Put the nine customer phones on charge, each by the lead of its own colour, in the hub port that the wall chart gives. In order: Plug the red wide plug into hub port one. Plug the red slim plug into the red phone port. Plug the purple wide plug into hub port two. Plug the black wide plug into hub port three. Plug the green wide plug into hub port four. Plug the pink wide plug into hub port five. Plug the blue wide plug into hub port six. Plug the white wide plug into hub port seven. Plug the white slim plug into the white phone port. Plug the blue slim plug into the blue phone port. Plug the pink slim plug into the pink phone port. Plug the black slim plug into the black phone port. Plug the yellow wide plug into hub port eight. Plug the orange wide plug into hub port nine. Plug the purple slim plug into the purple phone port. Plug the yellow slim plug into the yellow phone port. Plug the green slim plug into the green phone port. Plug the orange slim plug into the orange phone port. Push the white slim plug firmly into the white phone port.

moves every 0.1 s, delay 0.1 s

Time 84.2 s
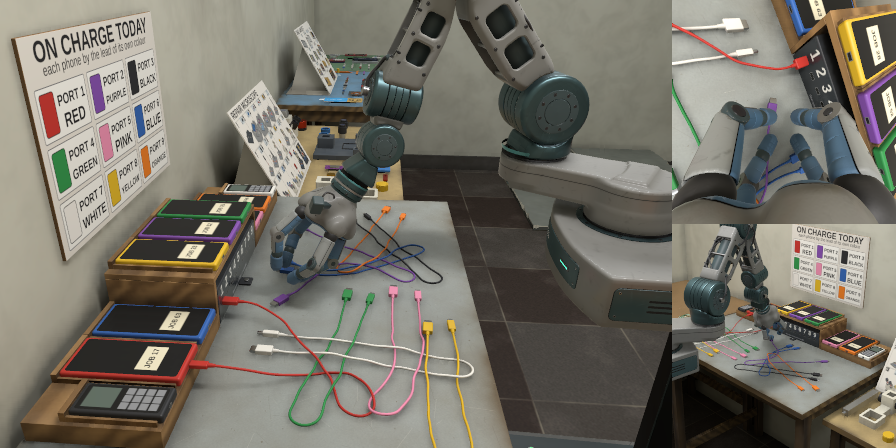C525 R479617461443580484465493593030t500475657i524500658m500524657r475500657e543498476

R499500504506483506500t500506498i490500496m500491496r509500496
R499501504506483507500t500502500i499500500m500498500r502500500
R499501505505483508500t500506497i489500495m500490495r510500495
R500500505504483508500t500498501i503500501m500503501r497500501
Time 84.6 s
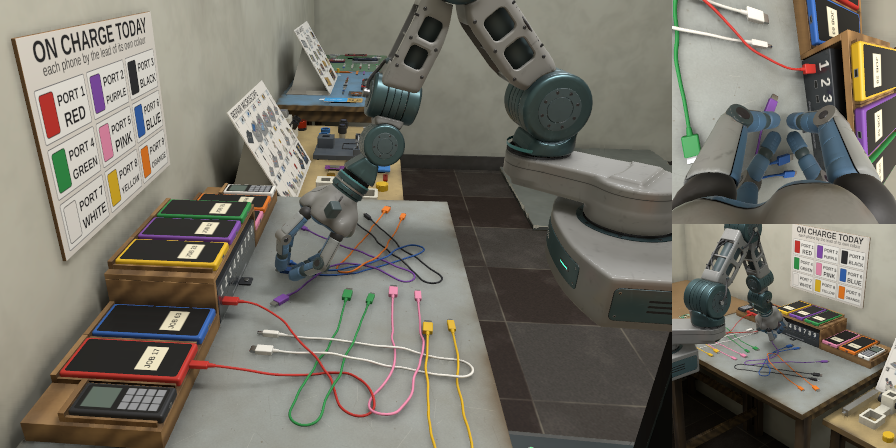C525 R479617462440577477445481581018t500480656i517500656m500518656r481500656e544500482

R500500505504483507500t500504498i494500497m500494497r506500497
R499500505504483508500t500507497i490500495m500490495r510500495
R499501505503482508500t500509496i487500493m500487494r513500494
R500501505502482508500t500505498i492500496m500492496r508500496
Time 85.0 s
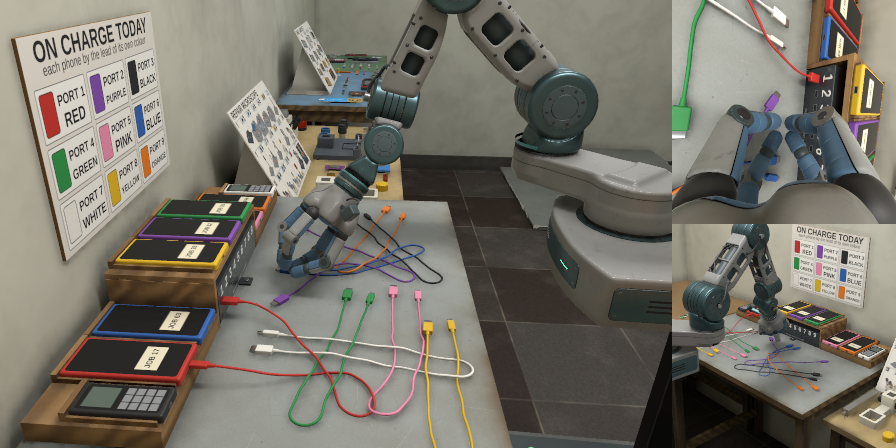C525 R479617464439572467429469563011t500484655i513500654m500513654r486500654e544505491

R500500504501483508500t500493504i511500505m500509505r490500505
R499500504500484508500
R499500504500487507500
R500501504500490505500t500497501
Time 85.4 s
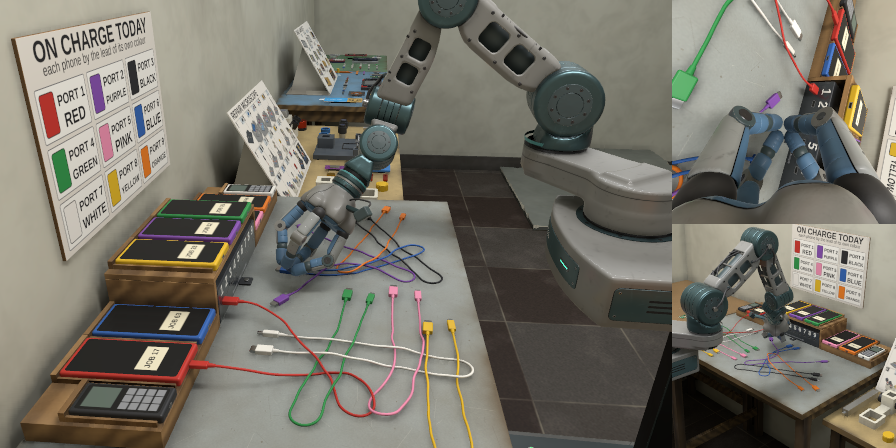C525 R478618466441566454420458543015t500482656i516500656m500516656r484500655e545511502

R500500501499494503500
Rm500501500
hold
R500500500
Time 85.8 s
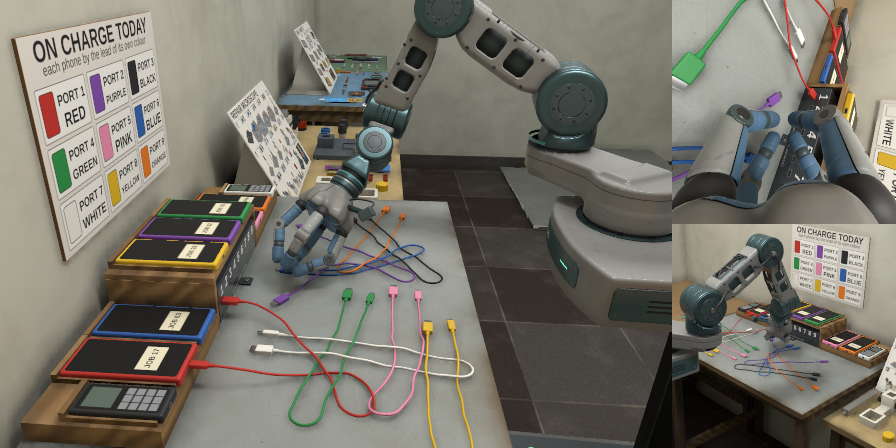C525 R478618466442563448419454535022t500479657i521500658m500520657r480500657e545515506

R500501499
R498503490500499500500
R496505481501497499500
R495505480501497499500
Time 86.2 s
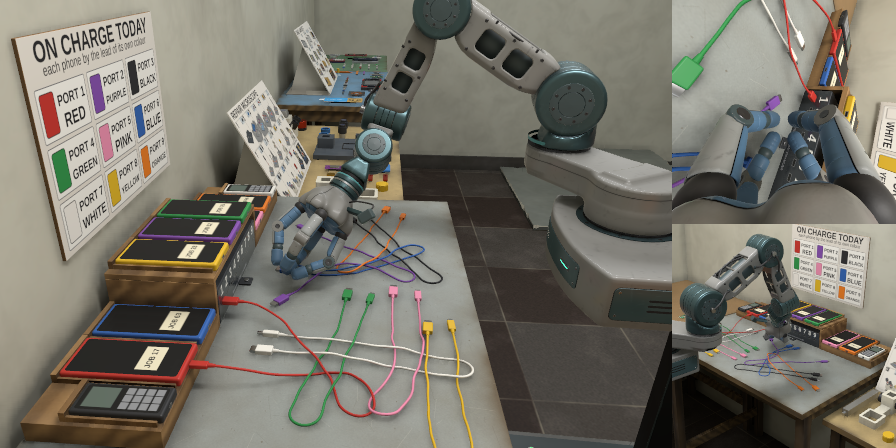C525 R478618464443563447418454534022t500479657i521500658m500520657r480500657e544515505

R496505485
R498505491500499500500
R499505494
R499506497
